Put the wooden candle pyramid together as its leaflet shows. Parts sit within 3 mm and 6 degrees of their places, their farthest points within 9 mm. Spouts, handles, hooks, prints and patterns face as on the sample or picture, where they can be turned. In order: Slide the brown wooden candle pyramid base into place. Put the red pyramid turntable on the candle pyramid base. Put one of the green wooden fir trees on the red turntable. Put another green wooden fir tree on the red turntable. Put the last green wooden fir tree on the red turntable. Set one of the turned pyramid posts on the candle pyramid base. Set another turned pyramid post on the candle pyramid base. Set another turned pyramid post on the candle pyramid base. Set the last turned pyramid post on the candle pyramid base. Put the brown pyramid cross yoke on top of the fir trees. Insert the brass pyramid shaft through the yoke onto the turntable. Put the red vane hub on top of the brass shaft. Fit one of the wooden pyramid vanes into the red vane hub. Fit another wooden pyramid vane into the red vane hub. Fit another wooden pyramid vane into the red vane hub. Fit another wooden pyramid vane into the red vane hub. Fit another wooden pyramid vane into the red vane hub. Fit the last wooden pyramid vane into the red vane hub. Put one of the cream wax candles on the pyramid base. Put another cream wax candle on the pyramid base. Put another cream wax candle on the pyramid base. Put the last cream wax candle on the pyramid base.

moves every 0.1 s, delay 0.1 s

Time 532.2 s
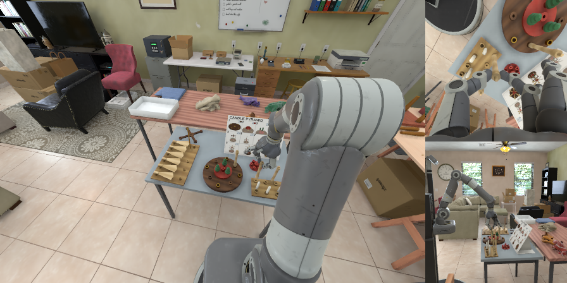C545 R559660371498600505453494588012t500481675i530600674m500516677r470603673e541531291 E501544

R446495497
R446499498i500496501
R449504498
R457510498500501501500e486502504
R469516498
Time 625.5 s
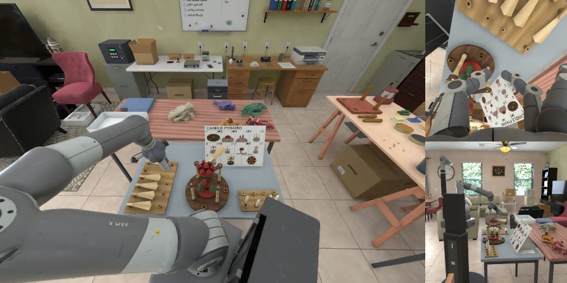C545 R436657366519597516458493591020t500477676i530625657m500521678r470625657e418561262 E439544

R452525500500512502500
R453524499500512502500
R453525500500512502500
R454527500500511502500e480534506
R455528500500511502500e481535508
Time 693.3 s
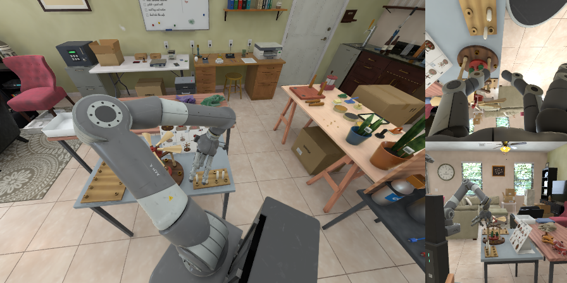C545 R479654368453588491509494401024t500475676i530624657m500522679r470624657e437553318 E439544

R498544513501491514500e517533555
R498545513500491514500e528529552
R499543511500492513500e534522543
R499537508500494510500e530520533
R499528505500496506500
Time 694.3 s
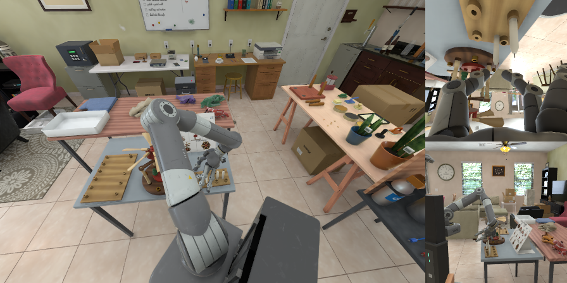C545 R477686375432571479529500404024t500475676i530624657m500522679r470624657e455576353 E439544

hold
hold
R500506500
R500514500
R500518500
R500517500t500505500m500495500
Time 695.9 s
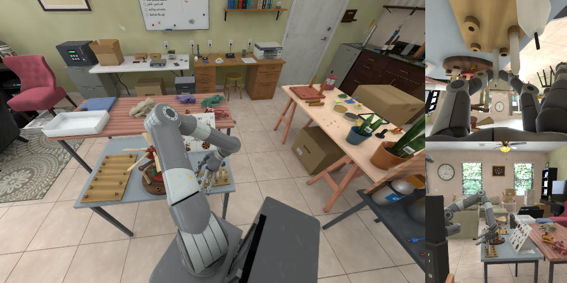C545 R477693375433571480529500404007t500483675i530618662m500514678r470618662e455581356 E439544

R500494500i500492505r500492506
Ri500492505r500492505
Ri500492505r500492505
Ri500492505r500492505
R499499500i500492505r500492505
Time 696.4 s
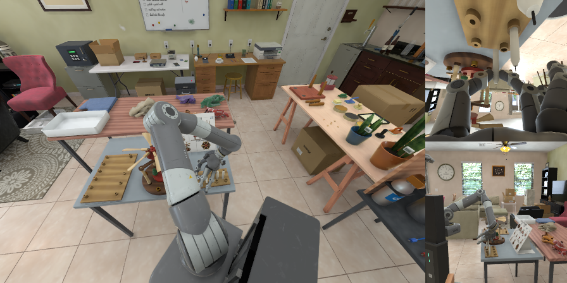C545 R477691375432570480529500404007t500483675i530608669m500514678r470608670e456579356 E439544

R496492502500499500500i500492504r500492504
R491485506499496499500i500492504
R479482515499492499500
R467483524498490499500r500496501
R461487527498489499500
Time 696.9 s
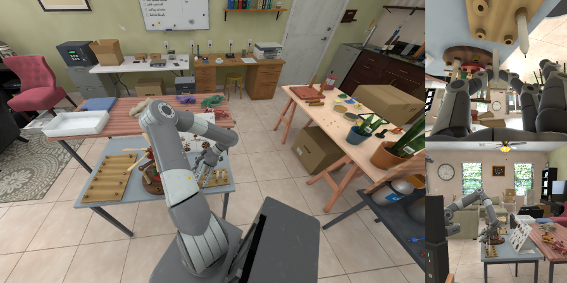C545 R471684380435571473537499407007t500483675i530596676m500514678r470597675e451576351 E439544

R461491526498489500500
R467495520498492500500
R475500513499496500500
R481506503
R484512495e485510497
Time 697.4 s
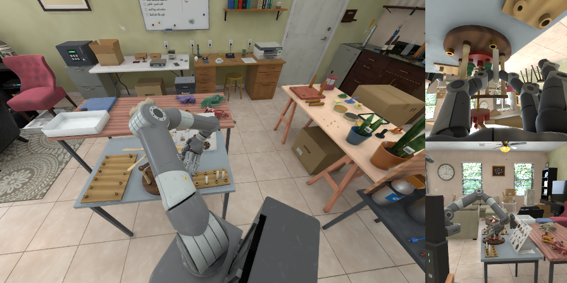C545 R453682390441571461550495414007t500483675i530595676m500514678r470594676e445579350 E439544

R487514493
R490512494501500500500
R496506496
hold
hold
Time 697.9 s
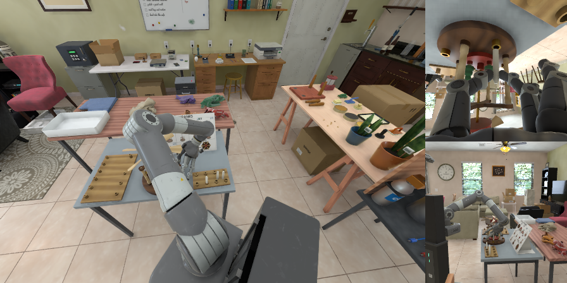C545 R448688387440571462550495413007t500483675i530595676m500514678r470594676e440583349 E439544

hold
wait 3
R500503500
R500506499
R500507499
R500507500
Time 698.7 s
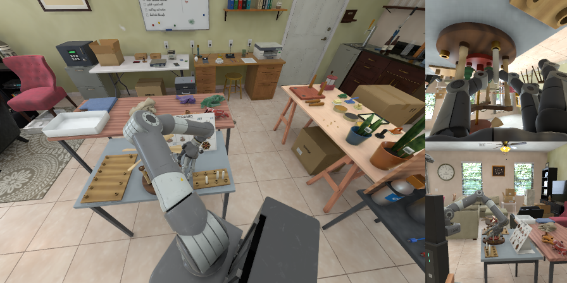C545 R448690387440571462550495413007t500483675i530595676m500514678r470594676e440584349 E439544

hold
hold
hold
R500505500
R500509500
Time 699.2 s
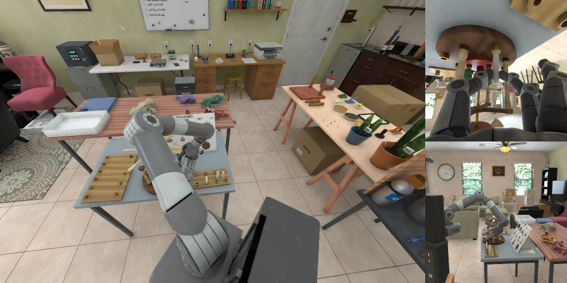C545 R448691387440571462550496413007t500483675i530595676m500514678r470594676e440585350 E439544

R500511500
R499511499
R499508499
hold
hold
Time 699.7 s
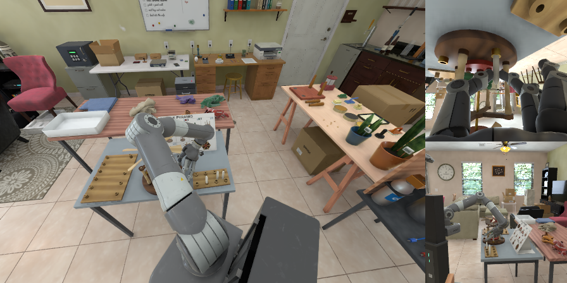C545 R448694388440571462550496413007t500484675i530595676m500514678r470594676e440587351 E439544

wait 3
R500503500t500512496m500480491
R500501500t500499500m500499500
R500501500t500498500m500501500
Rt500497500m500502500
Rt500497500m500503500
Rt500495500i500508496m500505500r500509496
Rt500495500i500518490r500519490
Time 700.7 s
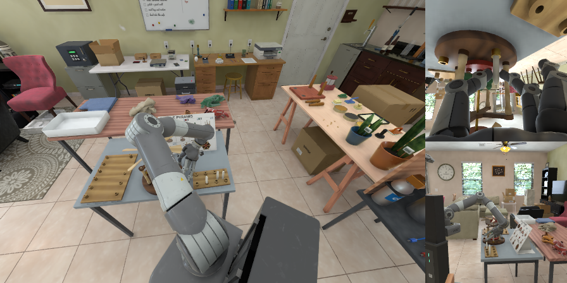C545 R448694387440571462550495413013t500480675i530595676m500517678r470594676e440587351 E439544

Rt500498501i500520488r500518490
Ri500518488r500516490
R501499500i500513490r500513491
R505494502i500509493r500511492
R509489505t500499500r500507494
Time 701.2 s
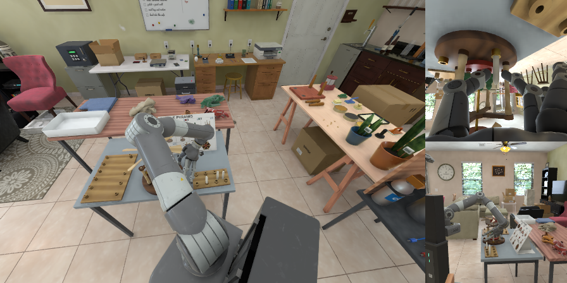C545 R448694387440571462550495413021t500477676i530620661m500521678r470620661e440587351 E439544

R512486507i500503498
R513485507
R513485507r500503497
R513486507t500499500i500501499m500501500r500504496
R515488503499499500500
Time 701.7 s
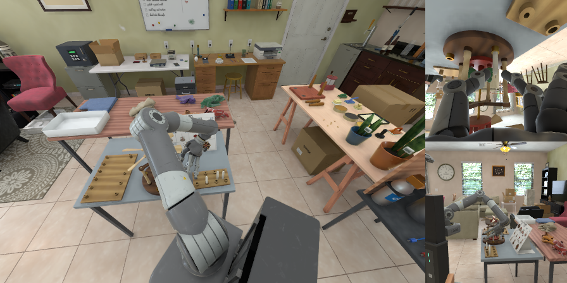C545 R455686391440571462550496413022t500476676i530623659m500521678r470622660e447582352 E439544

R517490497500498499500
R524491490503493497500
R532491483505487495500r500505496
R538490478507484494500
R542490475508482493500r500503497
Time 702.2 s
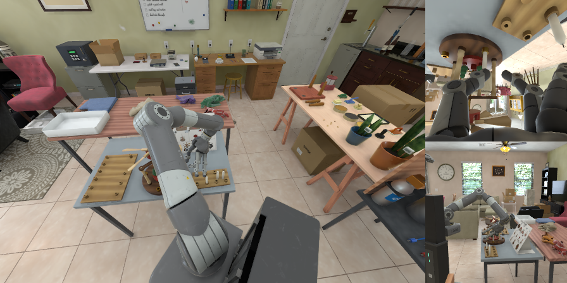C545 R469680386450576459561497421024t500475676i530623659m500522678r470624658e450574350 E439544

R542493473509481493500
R539497475508483494500e494487486
R531505481507486495500e493496492
R522513487505489496500e494501497
R511517493
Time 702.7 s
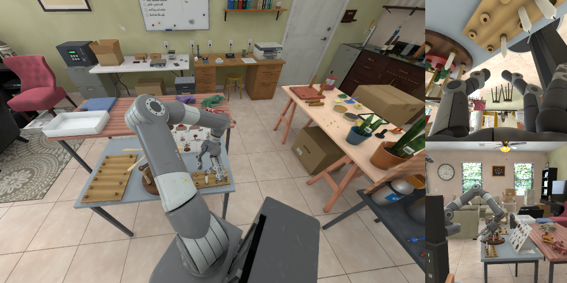C545 R489680374470586459582501442024t500475676i530623659m500522678r470625656e449568345 E439544

R503516497501498499500
R500510499
R500503500500500499500
hold
hold
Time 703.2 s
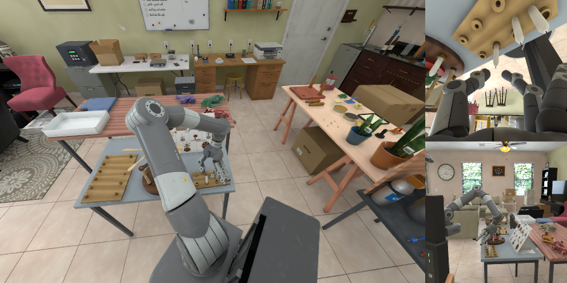C545 R491685372473587459584500445024t500475676i530623659m500522678r470625656e448570346 E439544

hold
R500507500
R500514500
R500517500
R501517500t500505500m500495500
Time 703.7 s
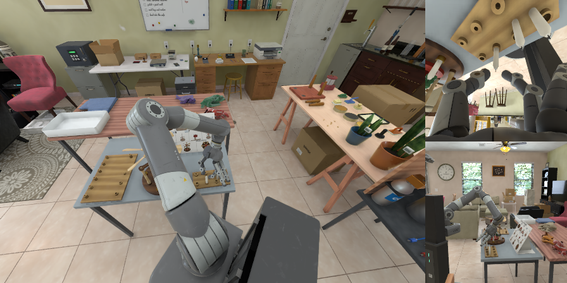C545 R491688373473587459584500445024t500475676i530623659m500522678r470625656e448573347 E439544

R501516500t500506500m500494500
R500513500m500494500
R500507500t500506500m500494500
Rt500506500m500494500
R500500500t500501499m500498499r500499501
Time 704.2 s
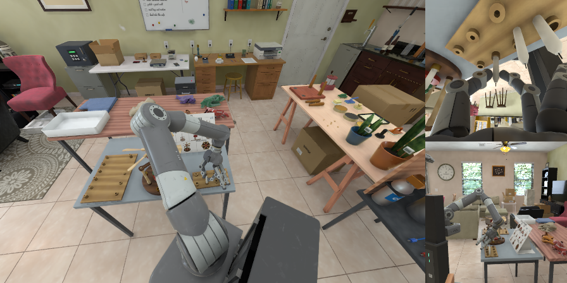C545 R492696373473587459584500445011t500481676i530623659m500516679r470625656e448578350 E439544

R499499500t500509496i500499500m500484493r500496504
R499495500t500518491i500496503m500470484r500493506
R500491500t500525487i500493506m500462478r500493506
R501489500t500524488i500493505m500464479r500492506
R500489500t500524488i500495504m500463479r500492506
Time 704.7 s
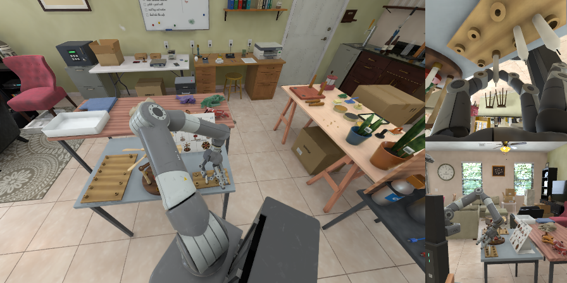C545 R491694373473588460584500445008t500483675i530616665m500514678r470619662e448576349 E439544

Ri500495503r500492506
R500498499i500494504r500492505
Rr500492505
Ri500494504r500492505
R500499500r500492505
